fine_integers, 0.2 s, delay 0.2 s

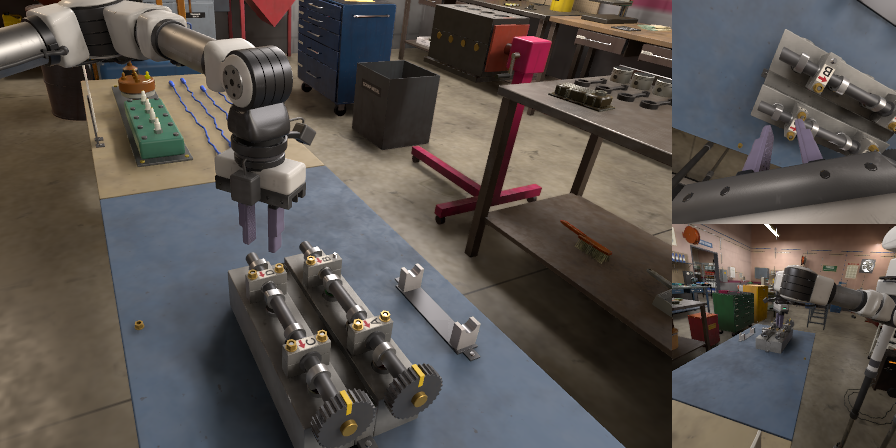R 649 -259 155, 0 0 -100, 44 -90 0, 31. Base. Camera 357 -744 530, 56 64 -52, 77 -63 6
64886,-25873,15505,-30607,-7022,-55,3098,0,0,0

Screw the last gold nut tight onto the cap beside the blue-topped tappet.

59813,-22781,14325,-27404,-15193,-130,3098,-4,-6,-1
